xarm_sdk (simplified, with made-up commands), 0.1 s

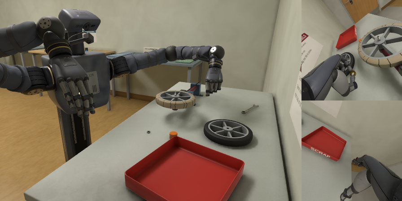R 530 -210 222, 0 0 -100, 100 0 0, 96, tips 15 -12 123, 21 106 124, 4 106 125, -13 107 122, -28 104 102. L 542 409 107, 2 -5 -100, -50 87 -6, 6, tips 18 -31 107, 18 -61 108, 7 -44 65, -10 -42 58, -22 -41 52. Base. Camera 1069 -427 434, -70 62 -35, 66 75 0
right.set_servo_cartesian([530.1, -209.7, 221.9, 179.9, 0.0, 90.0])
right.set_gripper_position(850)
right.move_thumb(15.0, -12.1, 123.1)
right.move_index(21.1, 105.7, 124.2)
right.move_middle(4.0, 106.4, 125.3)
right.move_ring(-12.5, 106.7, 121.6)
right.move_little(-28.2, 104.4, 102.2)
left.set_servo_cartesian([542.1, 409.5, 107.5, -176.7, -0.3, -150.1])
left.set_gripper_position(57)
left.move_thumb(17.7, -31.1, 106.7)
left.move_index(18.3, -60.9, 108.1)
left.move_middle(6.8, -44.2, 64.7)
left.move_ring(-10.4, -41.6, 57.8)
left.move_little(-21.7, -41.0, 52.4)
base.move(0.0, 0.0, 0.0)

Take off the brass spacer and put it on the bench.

right.set_servo_cartesian([530.1, -209.6, 221.9, 180.0, 0.0, 90.0])
right.move_thumb(14.9, -12.0, 123.1)
right.move_index(21.1, 105.6, 124.2)
right.move_ring(-12.6, 106.7, 121.6)
right.move_little(-28.2, 104.3, 102.2)
left.set_servo_cartesian([552.2, 422.1, 61.3, -177.0, 0.2, -158.6])
left.set_gripper_position(0)
left.move_thumb(17.3, -33.2, 104.9)
left.move_index(19.1, -55.9, 105.8)
left.move_middle(6.8, -44.2, 64.6)
left.move_ring(-10.5, -41.7, 57.6)
left.move_little(-21.2, -40.6, 52.8)
